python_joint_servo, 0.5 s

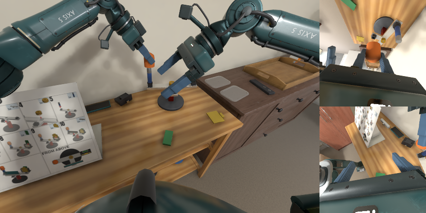R joints 103 50 -84 111 -54 59 -31, 412 -50 305, 1 74 -67, 100 -1 1, 108. L joints 98 16 -75 62 -72 79 148, 577 -16 303, 9 -56 -82, 99 17 0, 40. Torso joints 354. Base. Head -6 43. Camera 112 -8 488, 73 -7 -68, -10 -100 0
right.servo_j([1.790, 0.880, -1.460, 1.940, -0.941, 1.034, -0.543])
right.gripper.move(0.108)
left.servo_j([1.712, 0.275, -1.310, 1.082, -1.265, 1.386, 2.586])
left.gripper.move(0.040)
torso.move(0.354)
base.move(0.000, 0.000, 0.000)
head.move(-0.099, 0.750)

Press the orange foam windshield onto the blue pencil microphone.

left.servo_j([1.712, 0.275, -1.310, 1.081, -1.265, 1.386, 2.585])
left.gripper.move(0.030)
base.move(0.032, -0.082, 0.130)
head.move(-0.097, 0.750)
